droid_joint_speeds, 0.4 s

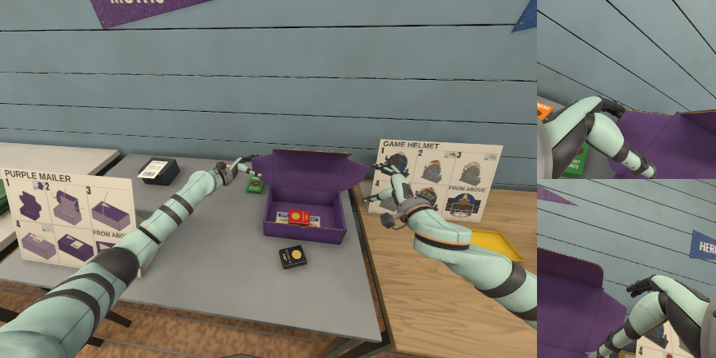R joints 32 59 -33 120 4 -49 115, 568 -197 232, 66 46 -59, 74 -25 62, 81, tips 13 -11 103, 18 90 104, 3 89 105. L joints 43 34 -24 72 106 -26 35, 667 133 179, 22 -96 -18, -98 -22 0, 81, tips 13 10 103, 18 -89 104, 3 -90 105. Torso joints 247. Base. Head 9 35. Camera 144 13 599, 73 13 -67, 16 -99 -2

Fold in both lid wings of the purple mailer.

[-0.05, 0.30, 0.04, -0.42, 0.32, 1.02, 0.05, 0.00, 0.000, 0.000, 0.000, 0.000, 0.000, 0.000, 0.000, 0.000, 0.000, 0.00, 0.00, 0.00, 0.00, 0.00, 0.00, 0.00, 0.00, 0.000, 0.000, 0.000, 0.000, 0.000, 0.000, 0.000, 0.000, 0.000, 0.000, 0.000, 0.000, 0.000, 0.00, 0.00]
